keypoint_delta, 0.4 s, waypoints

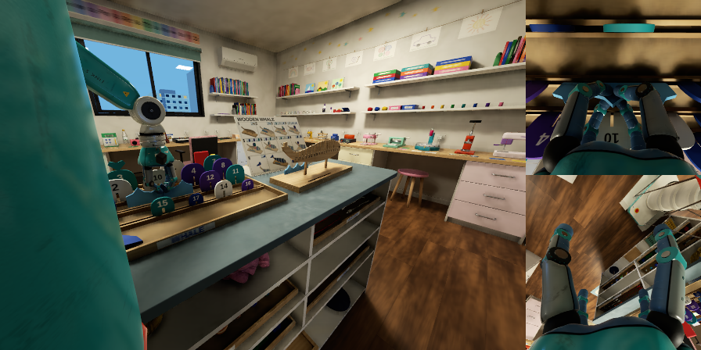R 353 -92 -64, 0 100 0, -62 0 78, 126, tips 0 -73 123, 72 0 123, 0 72 123, -72 0 123. L -292 191 472, 1 100 0, -11 0 -99, 6, tips 0 10 120, 11 0 120, 0 -10 120, -10 0 120. Base. Head 52 17. Camera 1087, 0 30 95, 100 0 0

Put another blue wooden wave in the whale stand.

R500501500499500499499500499 L520410510501500506499500494t500487491i478500484m500522484r522500484 B499500500
